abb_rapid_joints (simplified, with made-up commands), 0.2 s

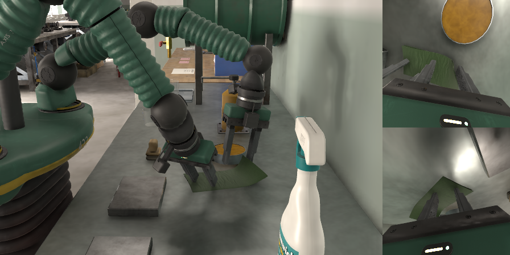R joints -2 36 10 113 -114 -28 59, 509 17 20, 20 55 -81, -94 34 0, 41. L joints -5 56 8 58 -1 74 -59, 590 94 42, -16 -6 -99, 92 34 -17, 54. Torso joints 630. Base. Camera 605 -837 431, -14 94 -31, 99 14 -1
T_ROB_R: MoveAbsJ [-1.6,36.1,10.1,113.5,-113.6,-27.6,59.1], v10, fine, tool0;
T_ROB_R: g_MoveTo 41.0;
T_ROB_L: MoveAbsJ [-5.2,56.0,7.6,58.0,-1.4,74.4,-59.4], v10, fine, tool0;
T_ROB_L: g_MoveTo 53.6;
Set_torso [629.6];
Set_base [0.0,0.0,0.0];

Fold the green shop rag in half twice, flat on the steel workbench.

T_ROB_R: MoveAbsJ [-1.6,36.2,10.1,113.5,-113.5,-27.5,59.0], v10, fine, tool0;
T_ROB_L: MoveAbsJ [-6.2,53.4,6.5,63.2,-2.8,67.9,-58.2], v150, fine, tool0;
T_ROB_L: g_MoveTo 13.6;
Set_base [0.0,-0.1,0.0];
